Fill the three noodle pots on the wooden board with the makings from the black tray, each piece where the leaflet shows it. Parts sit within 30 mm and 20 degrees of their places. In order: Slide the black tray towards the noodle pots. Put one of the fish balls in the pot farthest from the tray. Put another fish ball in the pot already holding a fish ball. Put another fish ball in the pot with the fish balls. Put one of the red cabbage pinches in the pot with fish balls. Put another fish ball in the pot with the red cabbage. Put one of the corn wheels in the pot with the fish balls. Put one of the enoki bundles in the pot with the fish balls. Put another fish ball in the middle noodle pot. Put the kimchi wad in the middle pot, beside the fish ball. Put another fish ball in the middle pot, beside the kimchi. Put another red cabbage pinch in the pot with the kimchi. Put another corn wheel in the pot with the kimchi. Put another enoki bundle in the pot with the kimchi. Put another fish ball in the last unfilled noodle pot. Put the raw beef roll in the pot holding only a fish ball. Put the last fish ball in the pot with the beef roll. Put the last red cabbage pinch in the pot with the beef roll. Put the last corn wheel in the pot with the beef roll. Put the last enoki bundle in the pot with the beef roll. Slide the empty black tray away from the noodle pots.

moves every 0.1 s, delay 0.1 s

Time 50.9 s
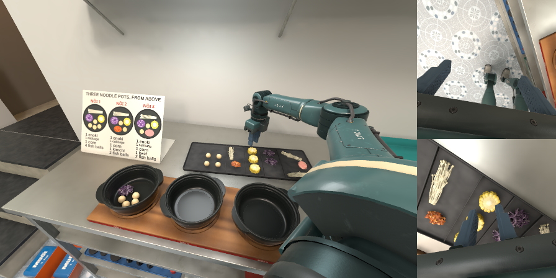C535 R553620406500600501579500561033e578550336 L374577285500600499580501560110e374531210 E462535

R503520503499501499500e491504503
R501521501e491504504
R500518501500500500500
R500516500
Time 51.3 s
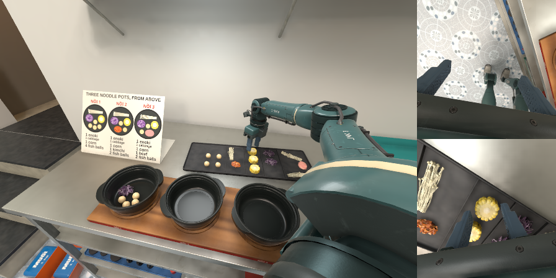C535 R554628407500600499580500560046e574553337 L374577285500600499580501560110e374531210 E462535

R500513500
R500509500
R500505500
hold
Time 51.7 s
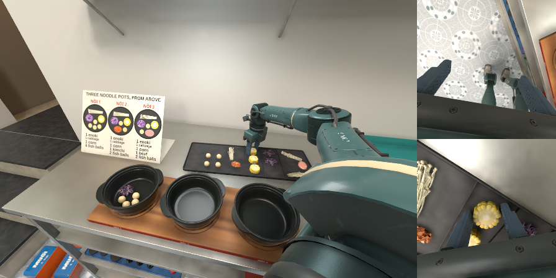C535 R554633407500600500580500560046e573555338 L374577285500600499580501560110e374531210 E462535

hold
hold
R500500500500500500488
hold
hold
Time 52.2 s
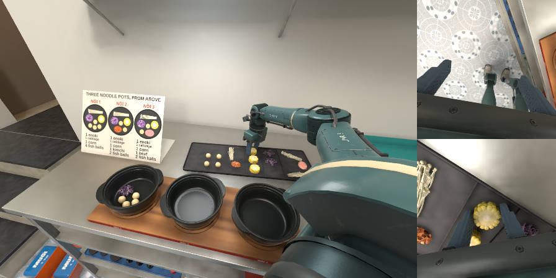C535 R554633407500600500580500560040e573555338 L374577285500600499580501560110e374531210 E462535

hold
R498492499
R495477497500499500500
R485469491500496500500
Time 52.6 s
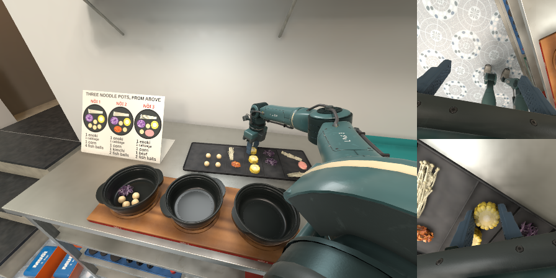C535 R553631406500600500580500561038e573554337 L374577285500600499580501560110e374531210 E462535

R472472482500493500500
R461480475500491500500
R455486472500489500500
R452490471499488500500
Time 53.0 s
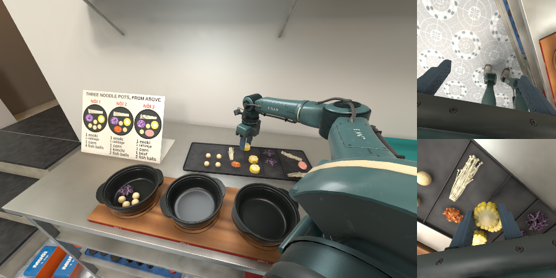C535 R540620398500600501572499569038e578550335 L374577285500600499580501560110e374531210 E462535

R452492471499488500500
R452492471499488500500
R453492471500488500500e485496508
R452493470500487500500
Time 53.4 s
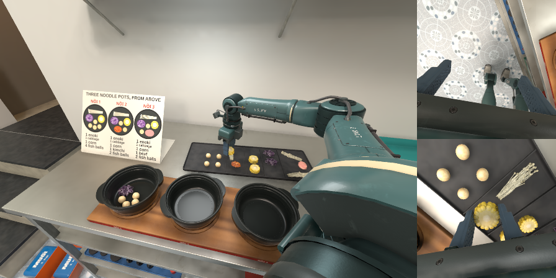C535 R520616386501600500559499581038e576549337 L374577285500600499580501560110e374531210 E462535

R452493470500486500500
R452493471499486500500
R452492471499487500500
R453492471500487500500
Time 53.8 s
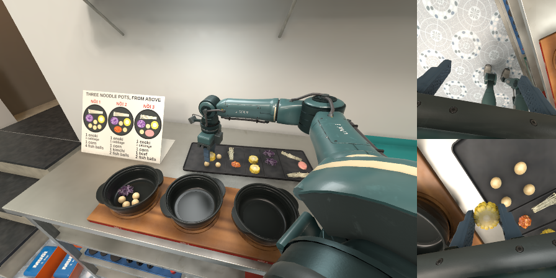C535 R499613374501600500541500591038e567548341 L374577285500600499580501560110e374531210 E462535

R453492471500486501500
R452492471500487500500e466495507
R452492471500487500500
R452492471500487500500
